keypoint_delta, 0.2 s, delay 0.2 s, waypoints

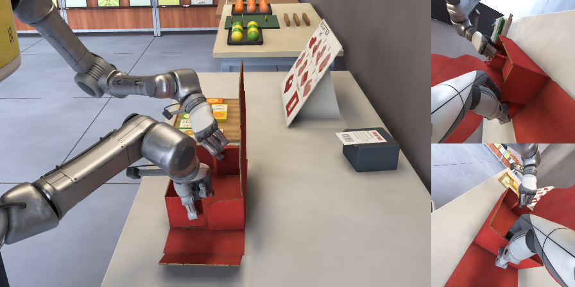R -57 582 886, 16 99 -2, 17 0 99, 0, tips 19 43 121, 20 56 123, 7 49 68, -11 47 60. L 4 574 1131, 57 82 -9, -2 12 99, 0, tips 19 -44 122, 19 -57 123, 7 -48 68, -11 -47 60. Base. Camera 627, -1 43 90, 100 3 0

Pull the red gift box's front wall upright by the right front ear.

R498510499499501496501501504t503526486i506476482m500499501r500500500 L501504500497502506498501497t503473486i506525482m500500500r500500500 B500500500
